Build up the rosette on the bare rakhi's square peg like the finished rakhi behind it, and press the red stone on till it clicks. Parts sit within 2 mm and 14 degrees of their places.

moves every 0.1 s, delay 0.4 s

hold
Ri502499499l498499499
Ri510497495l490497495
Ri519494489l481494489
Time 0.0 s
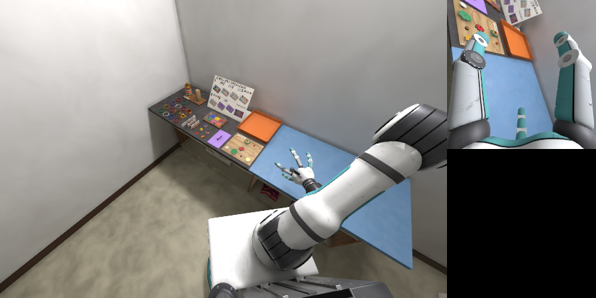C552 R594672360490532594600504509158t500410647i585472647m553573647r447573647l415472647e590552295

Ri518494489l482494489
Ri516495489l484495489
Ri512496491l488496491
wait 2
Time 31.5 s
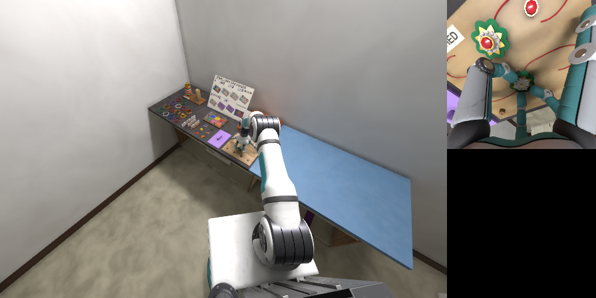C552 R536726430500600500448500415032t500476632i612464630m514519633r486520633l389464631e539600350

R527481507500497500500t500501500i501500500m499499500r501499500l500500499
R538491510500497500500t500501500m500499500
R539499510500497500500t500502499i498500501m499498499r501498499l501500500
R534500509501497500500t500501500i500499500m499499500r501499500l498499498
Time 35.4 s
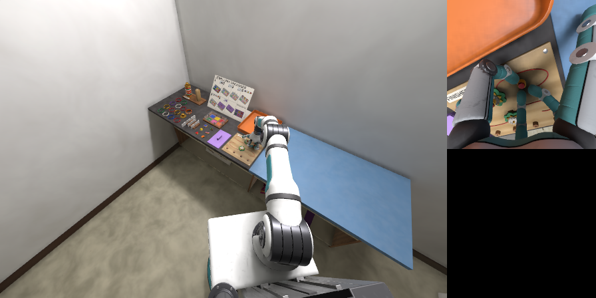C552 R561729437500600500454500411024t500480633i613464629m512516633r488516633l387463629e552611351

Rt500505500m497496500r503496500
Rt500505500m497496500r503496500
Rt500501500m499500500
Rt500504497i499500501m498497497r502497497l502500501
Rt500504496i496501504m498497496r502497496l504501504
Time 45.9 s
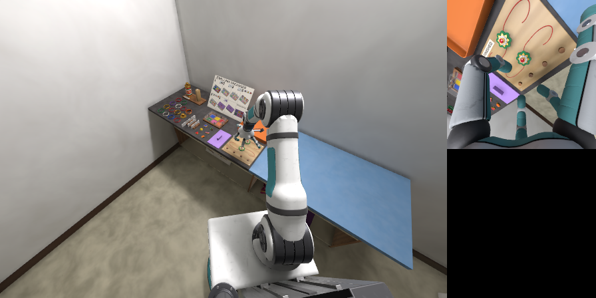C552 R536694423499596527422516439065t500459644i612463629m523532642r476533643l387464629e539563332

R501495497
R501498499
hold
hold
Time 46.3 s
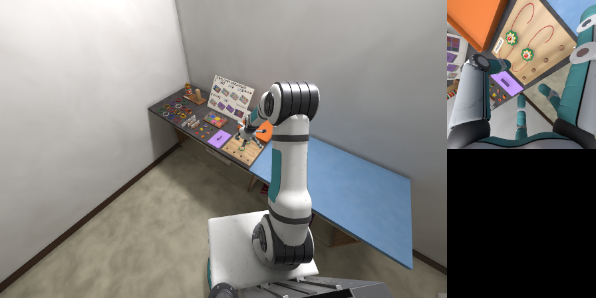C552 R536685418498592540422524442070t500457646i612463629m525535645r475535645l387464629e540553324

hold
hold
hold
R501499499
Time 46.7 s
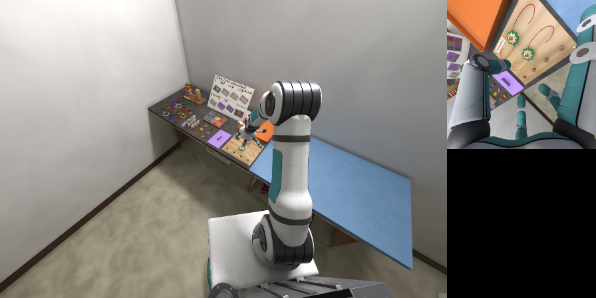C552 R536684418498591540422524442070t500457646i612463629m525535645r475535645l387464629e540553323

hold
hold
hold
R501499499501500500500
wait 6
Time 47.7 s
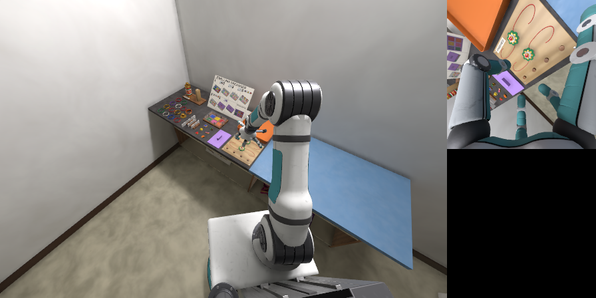C552 R536684418498591541422524442070t500457646i612463629m525535645r475535645l387464629e540553322

hold
hold
hold
hold
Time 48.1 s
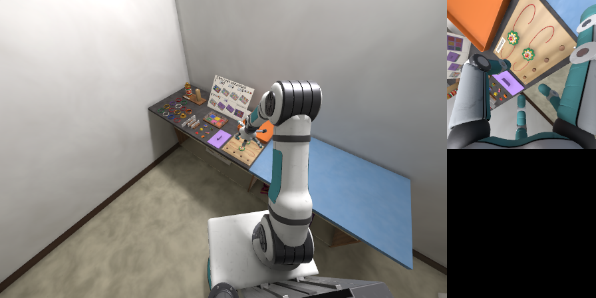C552 R536684418498591541422524442070t500457646i612463629m525535645r475535645l387464629e540553322

done
